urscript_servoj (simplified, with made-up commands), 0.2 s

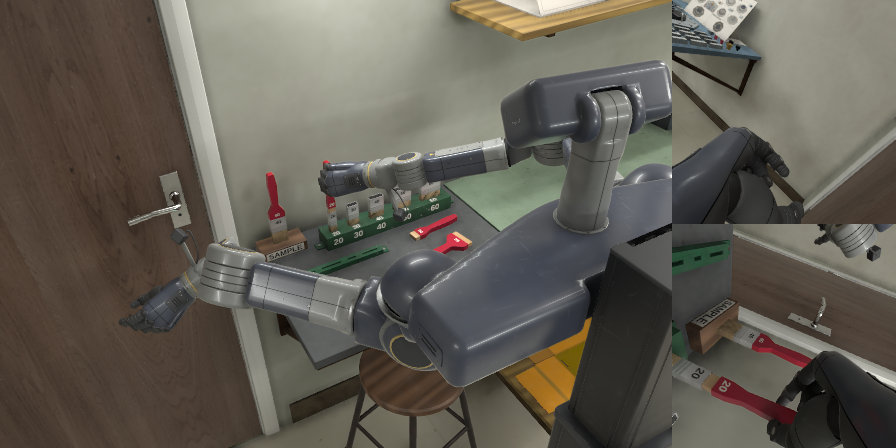R joints 11 93 -106 68 20 -17 4, 706 85 198, 94 1 -35, -2 100 -2, 6, tips 15 31 124, 16 60 126, 7 44 68, -10 42 60, -21 41 55. L joints 43 93 -131 57 49 -82 -164, 577 606 119, 58 68 -44, 77 -63 4, 18, tips 15 -24 125, 16 -70 126, 6 -44 74, -10 -40 66, -21 -39 59. Torso joints 521. Base. Camera -401 527 959, 74 -30 -60, -42 -90 -7
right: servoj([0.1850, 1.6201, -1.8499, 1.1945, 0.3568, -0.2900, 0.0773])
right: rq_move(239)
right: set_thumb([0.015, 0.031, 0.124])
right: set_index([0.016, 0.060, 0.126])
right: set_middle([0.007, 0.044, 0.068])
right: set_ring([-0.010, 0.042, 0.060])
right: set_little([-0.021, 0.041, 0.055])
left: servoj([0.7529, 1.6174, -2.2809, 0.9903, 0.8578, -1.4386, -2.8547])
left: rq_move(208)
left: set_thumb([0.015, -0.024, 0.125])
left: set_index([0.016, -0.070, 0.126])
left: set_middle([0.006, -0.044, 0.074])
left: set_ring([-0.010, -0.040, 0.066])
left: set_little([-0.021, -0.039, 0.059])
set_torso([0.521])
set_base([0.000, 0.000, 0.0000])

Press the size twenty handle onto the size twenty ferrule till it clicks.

right: servoj([0.1858, 1.5813, -1.8321, 1.1868, 0.3191, -0.2925, 0.0726])
right: rq_move(255)
right: set_thumb([0.016, 0.037, 0.123])
right: set_index([0.016, 0.055, 0.124])
right: set_middle([0.006, 0.044, 0.067])
right: set_ring([-0.010, 0.042, 0.059])
left: rq_move(209)
left: set_thumb([0.016, -0.024, 0.125])
left: set_index([0.015, -0.069, 0.126])
left: set_ring([-0.010, -0.040, 0.065])
set_base([0.000, 0.000, -0.0002])
